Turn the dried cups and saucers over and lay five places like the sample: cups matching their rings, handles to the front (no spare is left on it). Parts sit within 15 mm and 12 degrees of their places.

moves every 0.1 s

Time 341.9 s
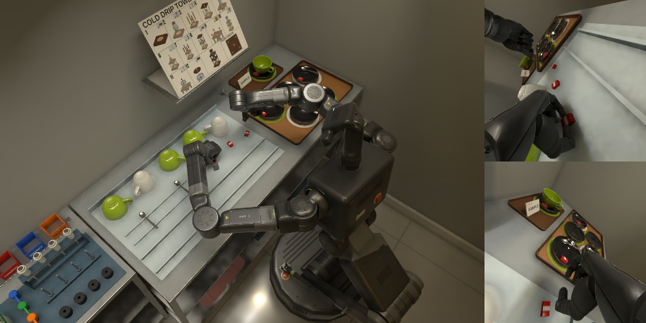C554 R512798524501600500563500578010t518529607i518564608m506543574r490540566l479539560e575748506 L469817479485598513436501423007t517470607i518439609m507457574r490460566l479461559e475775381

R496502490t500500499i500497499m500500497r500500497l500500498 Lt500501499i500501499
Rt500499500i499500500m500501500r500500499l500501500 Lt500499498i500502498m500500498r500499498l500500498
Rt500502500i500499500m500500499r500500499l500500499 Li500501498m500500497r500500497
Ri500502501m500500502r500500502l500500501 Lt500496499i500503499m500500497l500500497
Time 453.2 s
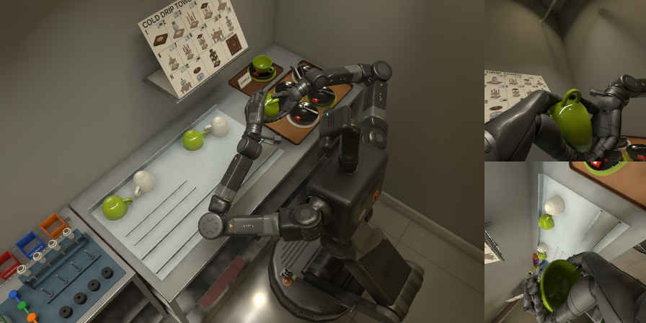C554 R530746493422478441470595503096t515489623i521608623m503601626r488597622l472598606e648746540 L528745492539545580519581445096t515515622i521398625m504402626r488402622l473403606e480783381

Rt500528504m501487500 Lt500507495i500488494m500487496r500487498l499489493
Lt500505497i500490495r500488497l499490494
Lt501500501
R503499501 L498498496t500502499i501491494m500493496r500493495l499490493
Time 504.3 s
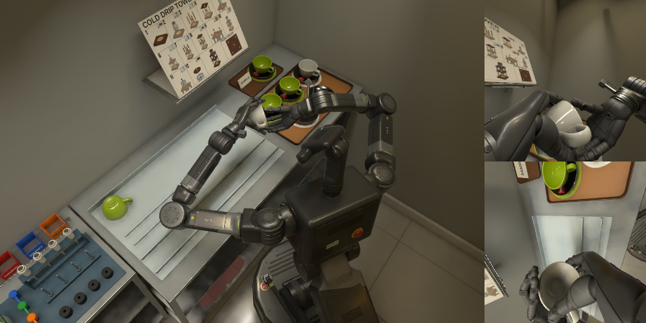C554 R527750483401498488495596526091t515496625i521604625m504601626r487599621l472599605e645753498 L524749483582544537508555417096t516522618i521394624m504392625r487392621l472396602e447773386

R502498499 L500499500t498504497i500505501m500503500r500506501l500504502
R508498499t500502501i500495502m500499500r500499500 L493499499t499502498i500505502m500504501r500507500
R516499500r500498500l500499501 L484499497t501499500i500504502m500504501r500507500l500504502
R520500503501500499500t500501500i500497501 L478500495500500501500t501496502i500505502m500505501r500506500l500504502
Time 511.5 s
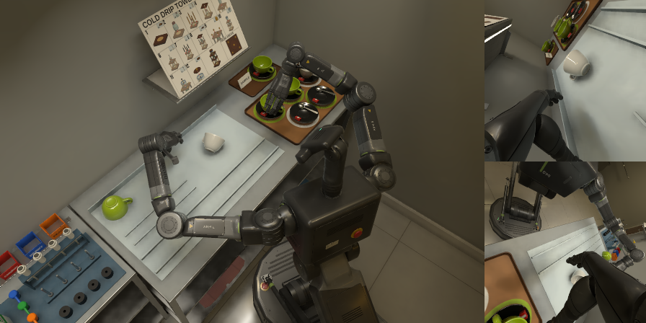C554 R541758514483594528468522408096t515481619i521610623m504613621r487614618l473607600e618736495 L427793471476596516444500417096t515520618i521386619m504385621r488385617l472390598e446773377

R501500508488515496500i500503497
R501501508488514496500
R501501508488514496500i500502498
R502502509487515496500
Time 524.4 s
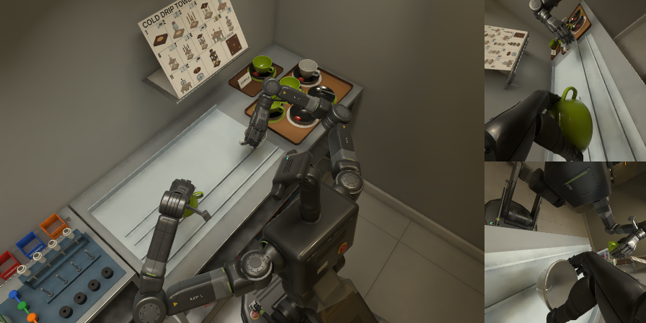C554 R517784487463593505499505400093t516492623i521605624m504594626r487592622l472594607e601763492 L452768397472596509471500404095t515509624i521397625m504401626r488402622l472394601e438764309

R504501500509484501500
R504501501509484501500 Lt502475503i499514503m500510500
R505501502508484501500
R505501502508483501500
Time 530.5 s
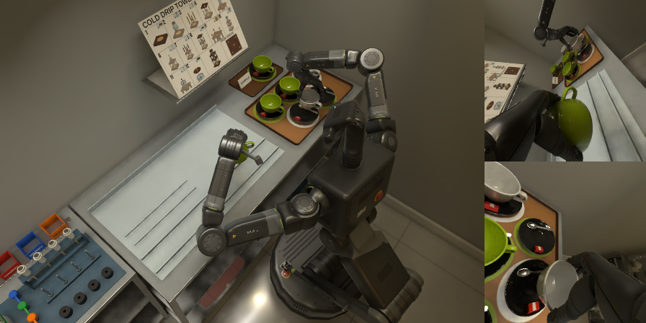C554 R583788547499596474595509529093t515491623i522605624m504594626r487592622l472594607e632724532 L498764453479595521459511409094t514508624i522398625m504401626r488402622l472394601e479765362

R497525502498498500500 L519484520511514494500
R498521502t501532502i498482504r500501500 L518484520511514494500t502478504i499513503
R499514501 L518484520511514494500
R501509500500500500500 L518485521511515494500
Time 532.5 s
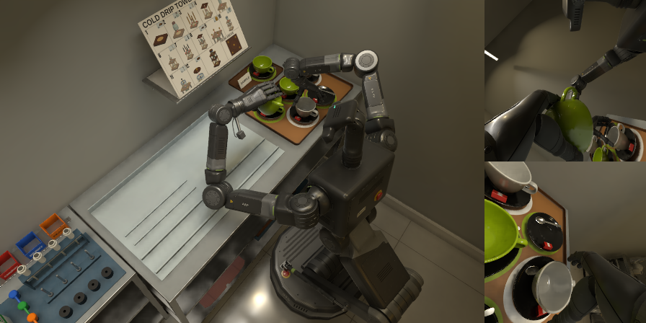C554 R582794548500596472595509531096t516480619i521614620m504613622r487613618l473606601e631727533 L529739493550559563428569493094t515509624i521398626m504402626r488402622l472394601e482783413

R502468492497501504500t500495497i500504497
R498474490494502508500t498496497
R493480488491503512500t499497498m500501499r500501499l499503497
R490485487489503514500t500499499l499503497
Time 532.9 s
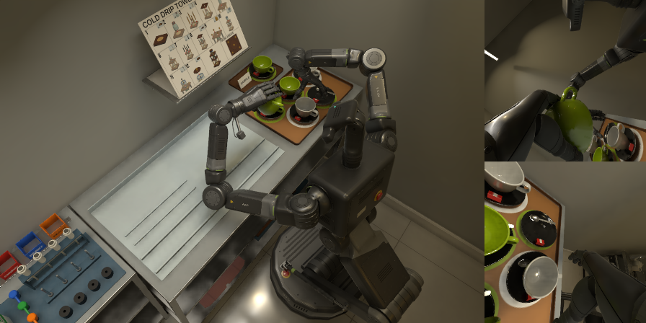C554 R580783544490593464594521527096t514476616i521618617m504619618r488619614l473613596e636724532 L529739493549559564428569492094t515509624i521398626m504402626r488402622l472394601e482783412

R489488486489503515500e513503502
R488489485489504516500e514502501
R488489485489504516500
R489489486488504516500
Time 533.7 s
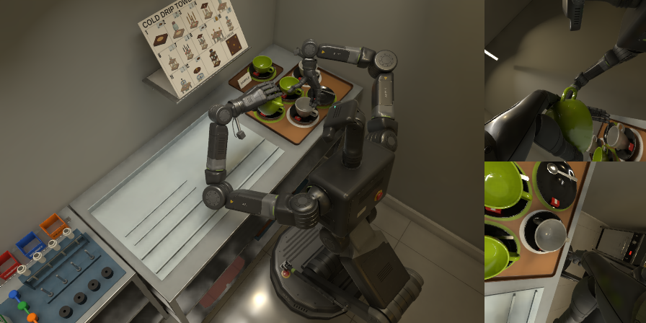C554 R569773531449562441576565503096t515476616i521618617m504618618r488619614l472613596e648730535 L529739493549559563428569492094t515509624i521398626m504402626r488402622l472394601e482783412

R488490485488503516500
R488490485488503516500
R488490485489504516500e512510502
R487490485489504515500
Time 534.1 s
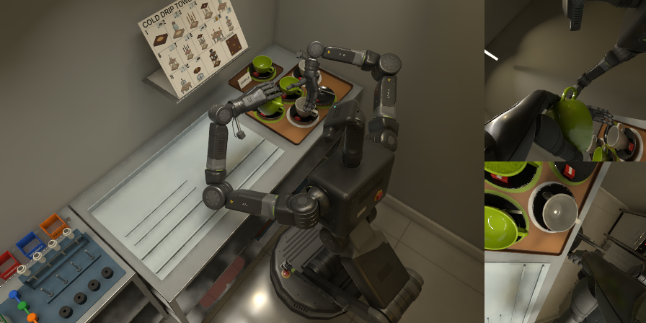C554 R563769525434538435559580487096t515476616i521618617m504618618r488619614l472613596e654735536 L529739493549559563428568492094t515509624i521398626m504402626r488402622l472394601e482783412

R487489484489503515500
R487490484489503516500
R487491484489504516500
R487491484488504515500
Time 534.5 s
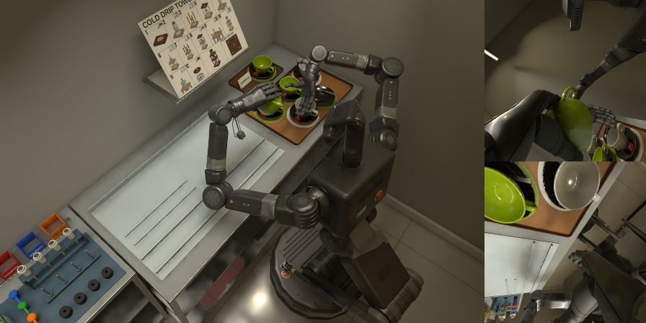C554 R557764518425511435539587470096t515476616i521618617m504618618r488619614l472613596e659741537 L529739493549559563428568492094t515509624i521398626m504402626r488402622l472394601e482783412

R487490484488503515500
R487490484489503516500
R487490484489504516500e504512503
R486490483489504516500
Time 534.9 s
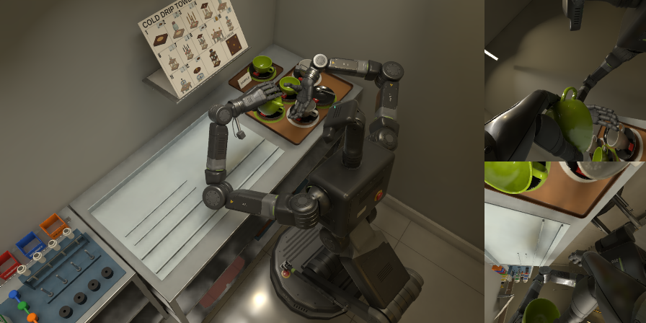C554 R551759512422483439517587453096t515476616i521618617m504618618r488619614l472613596e661747538 L529739493549559563428568492094t515509624i521398626m504402626r488402622l472394601e482783412

R486491483489504515500
R486491483489503515500
R486491483489503515500
R485490483489503516500
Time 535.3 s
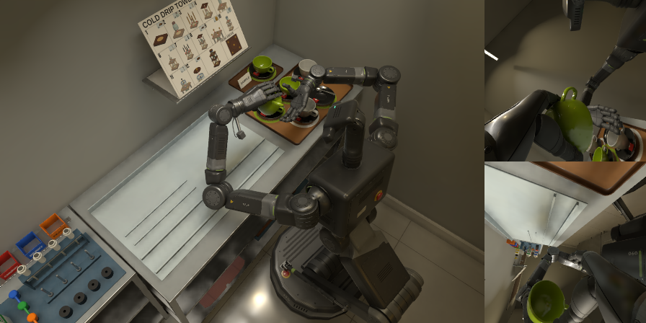C554 R545754506426457449496579439096t515476616i521618617m504618618r488619614l472613596e660754540 L529739493549559563428568492094t515509624i521398626m504402626r488402622l472394601e482783413

R485490483489504516500
R485490484489504515500
R489492487491503512500
R493495490494501508500
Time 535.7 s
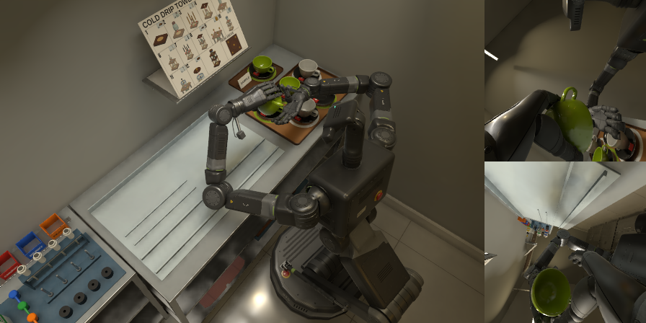C554 R539750500435435461478566428096t515476616i521618617m504618618r488619614l472613596e655764542 L529739493549559563428568492094t515509624i521398626m504402626r488402622l472394601e482783413

R497497494
R500498497500500501500
hold
hold
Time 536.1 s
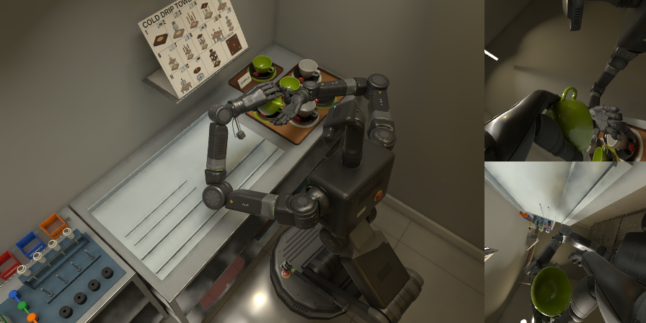C554 R538749499437432462475564427096t515476616i521618617m504618618r488619614l472614595e654766542 L529739493549559564428568492094t515509624i521398626m504402626r488402622l472394601e482783413

R500499499500500500500
hold
Lt499478504i499511503m500510501
R501499499
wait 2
L500499498
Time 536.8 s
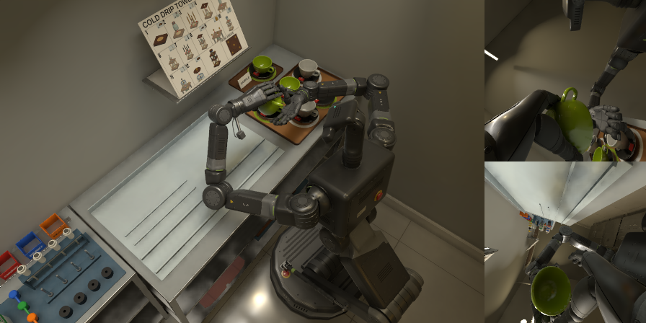C554 R538749499437432463475563427096t515476616i521618617m504618618r488619614l472614595e654766542 L529739493549559563428568492096t514511623i521398625m504403627r488402622l472394601e482783412

hold
hold
L500498498
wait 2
R494493496
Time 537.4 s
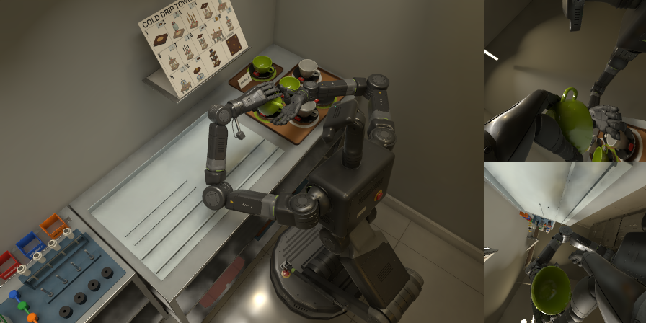C554 R538749499437432463475563427096t515476616i521618617m504618618r488619614l472614595e654766542 L529739493549559563428569492096t514511623i521398625m504403627r488402622l472394601e482783412

R488487493e485491502
R485485492
R487487492
R491489493 Lt501476504m500508500
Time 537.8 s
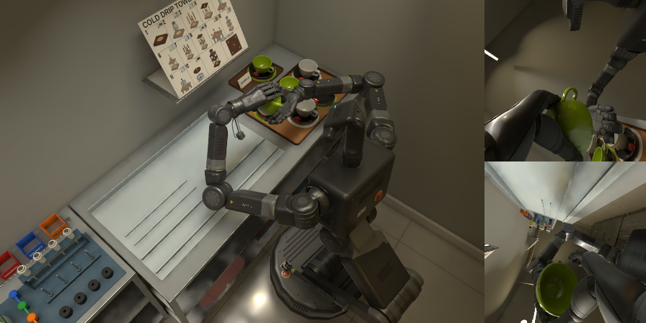C554 R532744496437432462475564427096t515476616i521618617m504618618r488619614l472614595e648763543 L529739493549559564428569492096t514511623i521398625m504403627r488402622l472394601e482783412

R493489495t500501501i500498502m500498502r500498502l500497502
R493490495t500505503i500495503m500496503r500496503l500495504
R493491495i500495503m500495503r500495503
R496494496i500495503m500495503r500495503
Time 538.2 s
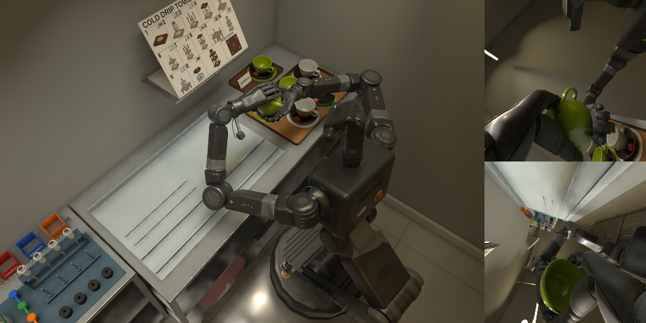C554 R529740494437432462475563427096t515480618i521613620m504614621r488615617l472608599e644761543 L529739493549559563428569492095t514510624i521398625m504403627r488402622l472394601e482783412

Rt500502501i500497502
Rt500502501
Rt500502501i500496502m500496502r500496502l500498501
Rt500504502i500498501m500495503r500495503l500494504
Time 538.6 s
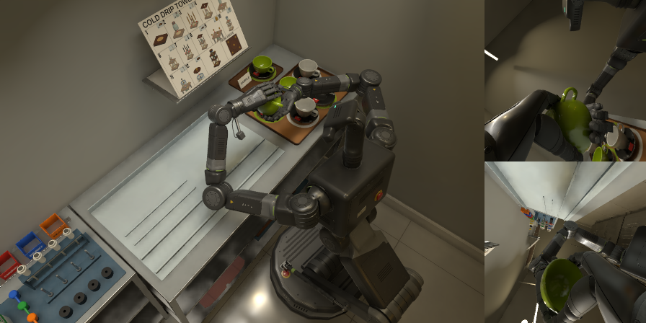C554 R529740494437432462475563427096t515482620i521611622m504610623r488610619l473606601e644761543 L529739493549559564428569492095t514510624i521398625m504403627r488402622l472394601e482783412

Rt500504502i500499500l500494504
Rt500504503m500495502r500495502l499496503
Rm500494500r500495500l500496502
Rt500503502i500501500r500495500l500496502
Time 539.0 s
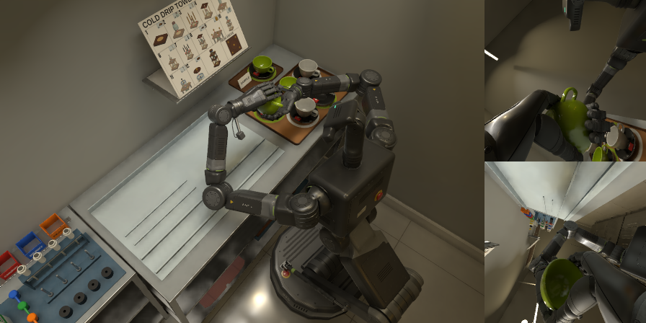C554 R529740494437432463475563427096t515485622i521611621m504604625r488604622l473598606e644761543 L529739493549559563428568492095t514510624i521398625m504403627r488402622l472394601e482783412

Rt500501500m500496500r500495500l500495502
Rt500508503i500498501m500499501r499500500l499505498
Rt501521505i500491503m500496501
Rt501533506i500486504m500493501r500502500
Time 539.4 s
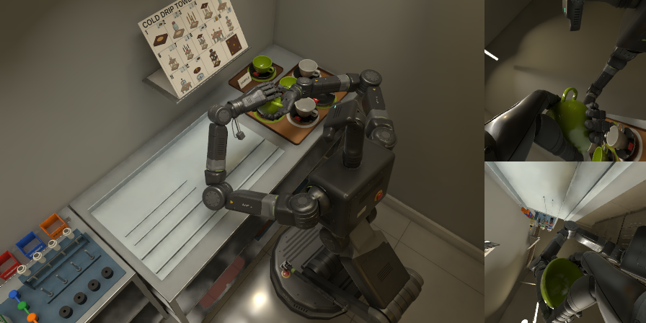C554 R529740494437432463475563427096t515485622i521611621m504605625r487603622l472599605e644761543 L528739493549559564428569492095t515511623i521399626m504403627r488402622l472394601e482783412

Rt501533506i499486504m500490501
R500499497t501531505i499484505m500487500r500499500l500501500
Ri499483505m500485500r500497500
hold
hold
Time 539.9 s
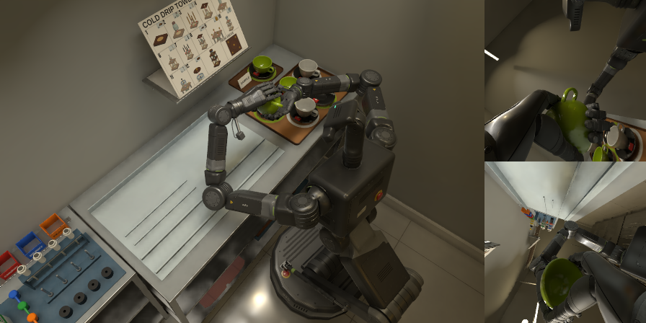C554 R529740494437432463475563427096t515491624i521609622m503604625r488601621l472600604e644761543 L528739493549559564428569492095t515511623i521399626m504403627r488402622l472394601e482783412

R500499497501499499500 L503500501t500488503i500505501m500504500
R500500496 L503499501499501500500t500499500i500499500m500501500
R505504499 L498494498t500500499m500499500r500499500l500499499
R510509502 L492489495t499500499i500498499m500497500r500498500l500498499
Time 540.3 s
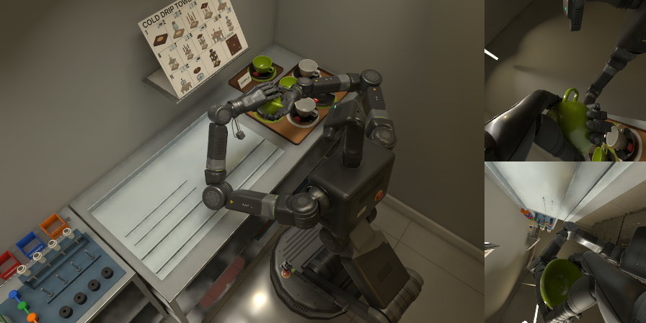C554 R530741494436433462476564427096t515491624i521609622m503603625r488600621l472600604e645761543 L528739493550560563428569492096t516513623i521399626m504404627r488402622l472394600e482782412

R514512507502499499500 L489486493t499501499i500496499m500496500r500497500l500497498
R516510511504499497500t499528503m502487500 L489486492t500509496i500488495m500486496r500488498l500493495
R518508515507498495500 L491489493t501512494i500485493m500486494r500482494l500490492e497491497
R520508518510498492500 L494492495t498510495i500487493m500487494r500485493l500493494e497493497
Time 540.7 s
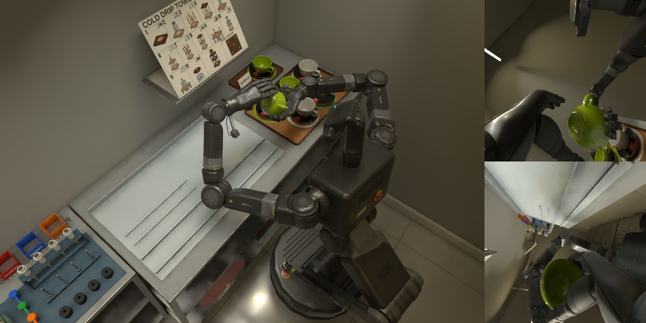C554 R536747499434438457480569430096t515492624i522609622m504604625r488600621l472600604e652760542 L523733490550560563428569492096t515519619i521392623m504391623r488390620l472387595e481779411

R521507521513498490500m501485501 Lt500504497i500490494m500491495r500491495l500497498
R522506523514497489500e516477494 L500498499i500492495r500497498l500501501
R522505524515497488500e513479494 Lt501500500i500493495
R522505523515497488500e511481494 Li500494495
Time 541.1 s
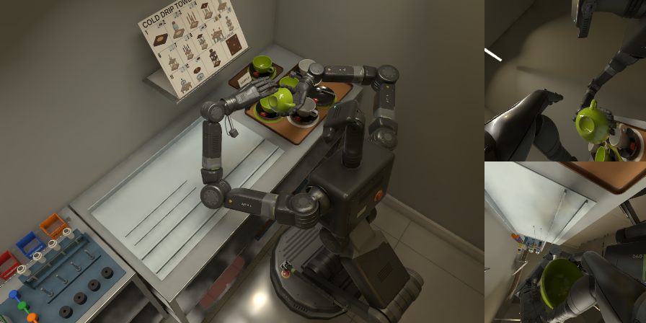C554 R545751508428459444494584446096t515492624i522610622m504604625r488601621l472600604e660751540 L523733490550560563428569492096t515523616i521385620m503383619r488382615l472384594e480778411

R521506523515497488500 Li500495496
R521505523515497488500t499526503i498482504
R521506522515497488500 Li500501500
R521505522515497488500r500495501
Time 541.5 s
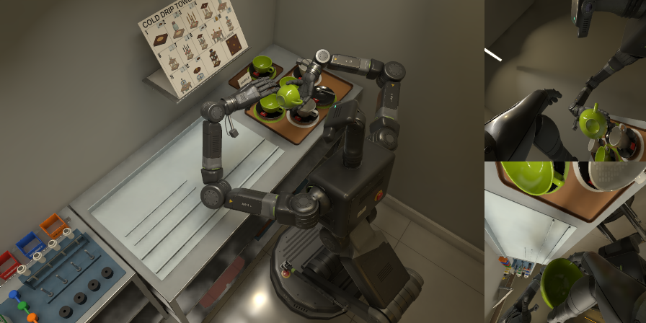C554 R554755518426485435512593465096t515492624i521609622m504604625r488601621l472600604e663746538 L523733490550560563428569492096t515524617i521381617m503382618r488382615l472385594e480778411

R521506522515497488500
R520506522515497488500e496485497
R520505521516496488500
R520505521516496488500
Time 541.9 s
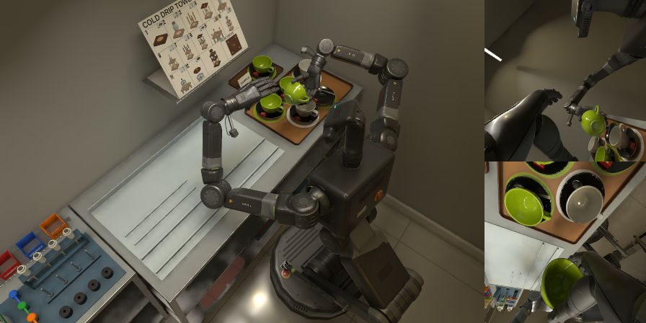C554 R563760529429513431529595488096t515492624i521609622m504604625r487599622l472600604e662740536 L523733490550560563428569492096t515524617i521383617m503382618r488382615l472385594e480778411

R520506521515497488500
R520506521515497488500
R519505520516496488500
R519506520516496487500e495487496
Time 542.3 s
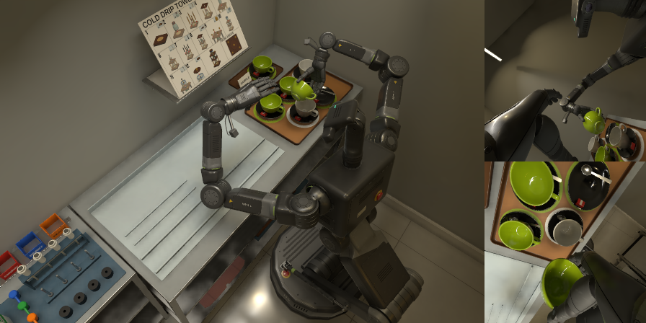C554 R572764539437540434545588510096t515492624i521608622m504604625r487599622l472600604e661736535 L523733490550560563428569492096t515524617i521383617m503382618r488382615l472385594e480778411

R519506520515496488500t498525503i498484504r501497500
R520506520515497488500
R520507520515497488500
R519506520516497488500m502485501r500499500
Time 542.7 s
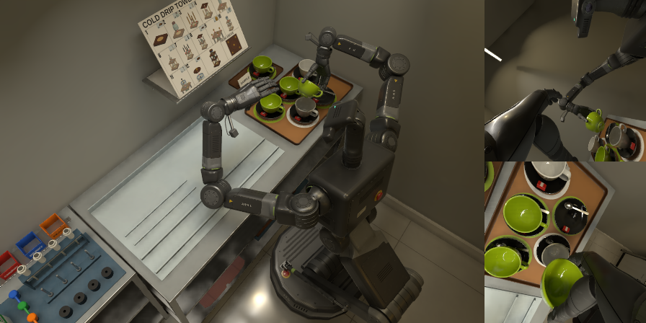C554 R581768548449564443559575531096t514492624i521608622m504604625r488599622l472600604e660733534 L523733490550560563428569492096t515524617i521383617m503382618r488382615l472385594e480778411

R519506520516496488500
R519507519515496487500
R519507519515497487500e498493497
R519507520516497488500e499493497
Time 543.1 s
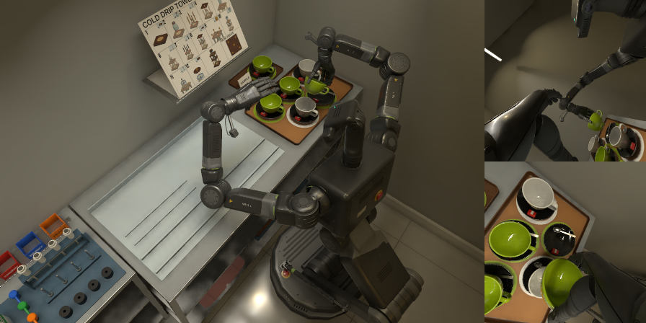C554 R589773558465583458569554549096t514492624i521608622m504604626r487600621l472600604e660730533 L523733490550560563428569492096t515524617i521383617m503382618r488382615l472385594e480778411

R519507520516497488500
R520508519515497488500
R520508519515497488500 L500499498
R520508520515497488500
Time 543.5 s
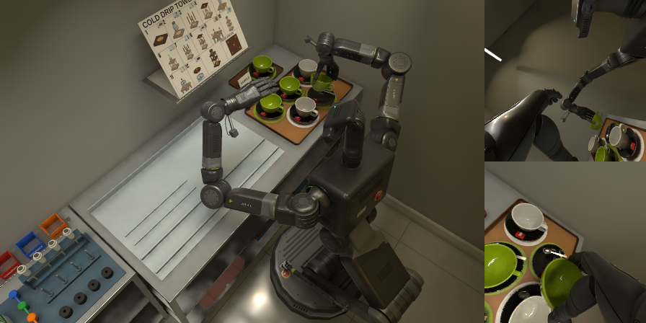C554 R598777568482596477573529562096t514492624i521608622m504604626r487600621l472600604e661730532 L523733490550560563428569492096t515524617i521383617m503382618r488382615l472385594e480778411

R519508519515497488500t500524503
R519508518515497488500
R515505514512497490500
R509502509508498494500e500498499
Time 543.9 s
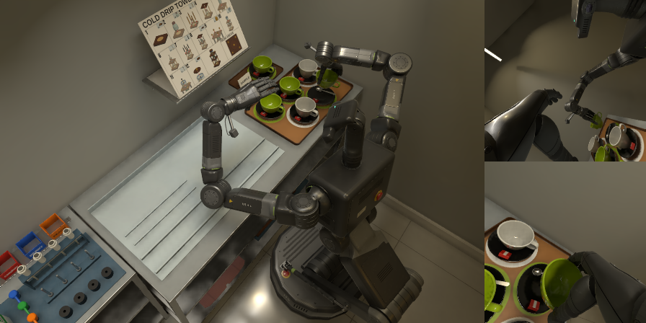C554 R606781577498600497573504569096t514491624i521608622m504603626r487599621l472600604e663731532 L523733490550560563428569492096t515524617i521383617m503382618r488382615l472385594e480778411

R504500504504499497500
R501499500502500499500
hold
hold
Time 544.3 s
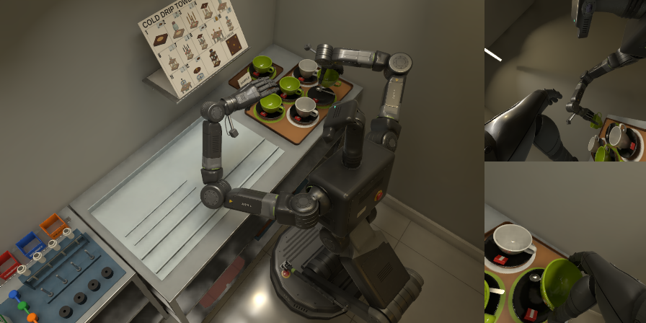C554 R607782578500600500572499569096t514491624i521608622m504603626r487599621l472600604e663730532 L523733490550560563428569492096t515524617i521383617m503382618r488382615l472385594e480778411

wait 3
R500497498
hold
hold
Rt501524504i498486504
hold
R499500499
R499510499
R498522500
